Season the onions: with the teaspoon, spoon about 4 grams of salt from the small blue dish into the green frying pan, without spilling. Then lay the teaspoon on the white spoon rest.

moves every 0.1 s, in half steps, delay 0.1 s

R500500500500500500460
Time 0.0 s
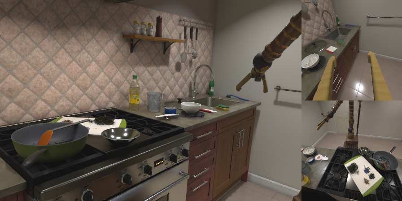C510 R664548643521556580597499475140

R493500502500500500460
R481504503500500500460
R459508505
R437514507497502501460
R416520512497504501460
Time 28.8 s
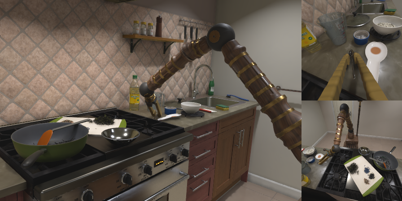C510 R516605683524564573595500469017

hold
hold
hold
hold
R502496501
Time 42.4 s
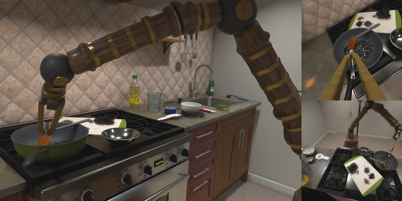C510 R403573474464575556591514540004

hold
R502500501497498503500
R502500501491496505500
R503502503483492511500
R505502504476490516500
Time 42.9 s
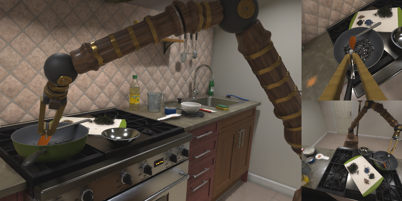C510 R403573475462575554590516541004

R507502505469488520500
R507504505462486521500
R506506507458488520500
R506504507459490518500
R505502509465492512500
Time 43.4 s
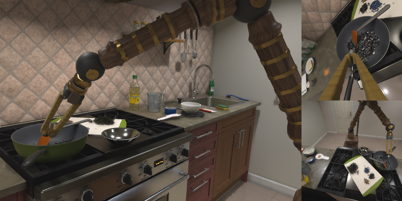C510 R404574476444579527580543541004

R503500508473494509500
R500504504477494508500
R501502503477496508500
R503502503478496506500
R502502505479498505500
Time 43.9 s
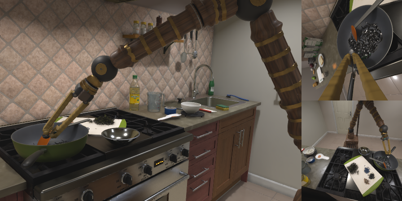C510 R405576477436577503574560532004

R500502504477498504500
R500504504477498504500
R500504504474498505500
R500506506469498503500
R500506506463498502500
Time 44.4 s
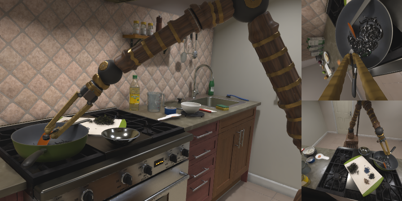C510 R405577479433573487571568519004

R497506507459500501500
R494508509456502498500
R494506509457504496500
R496506509463504496500
R496506505474502496500
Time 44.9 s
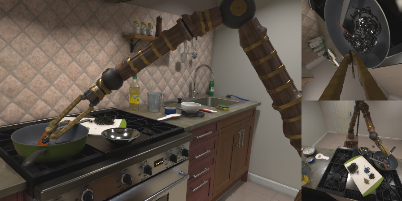C510 R404579481434563460572569490004

R499504504483502495500
R499502502491502496500
hold
R500500500
hold
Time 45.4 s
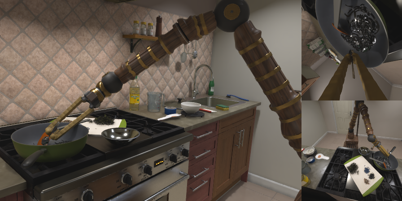C510 R404580482435560454573565481004

hold
R502490501504500500500
R504476501512498498500
R506456502521498495500
R507442503529498492500
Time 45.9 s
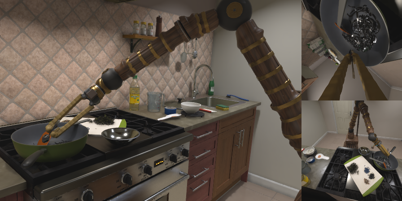C510 R404576482435563457574566485004

R510430508534498490500
R514428514536498486500
R525430534534500483500
R541438561533504481500
R554458586526506482500
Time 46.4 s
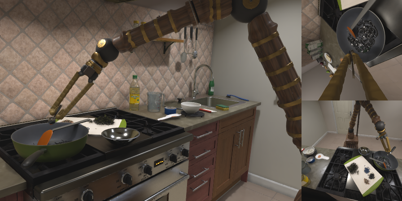C510 R409559488444580478581558505004

R565482598517508485500
R569500604509508488500
R571504605508508490500
R570508607506510490500
R571510605506510490500
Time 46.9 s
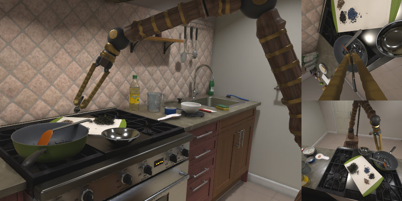C510 R426555514452587491587549506004

R571508603506508490500
R569506604506508490500
R568510606506508491500
R569510604504508491500
R569508604504508489500
